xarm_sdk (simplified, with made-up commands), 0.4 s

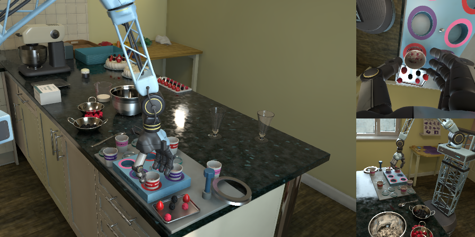R 551 -317 106, 4 -1 -100, 100 -8 4, 69, tips 0 -46 176, 30 43 178, 0 46 178, -30 43 178. Camera -228 -998 782, 73 55 -41, 61 -79 5
arm.set_servo_cartesian([550.9, -317.2, 105.6, 177.9, 0.3, 85.5])
arm.set_gripper_position(384)
arm.move_thumb(0.0, -46.0, 175.8)
arm.move_index(30.3, 42.9, 177.6)
arm.move_middle(0.0, 46.0, 178.3)
arm.move_ring(-30.3, 42.9, 177.6)

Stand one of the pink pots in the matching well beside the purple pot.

arm.set_servo_cartesian([625.0, -351.9, 130.3, 178.0, 0.3, 85.5])
arm.set_gripper_position(406)
arm.move_thumb(0.0, -49.7, 175.7)
arm.move_index(30.3, 46.8, 177.6)
arm.move_middle(0.0, 47.5, 178.3)
arm.move_ring(-30.3, 46.8, 177.6)
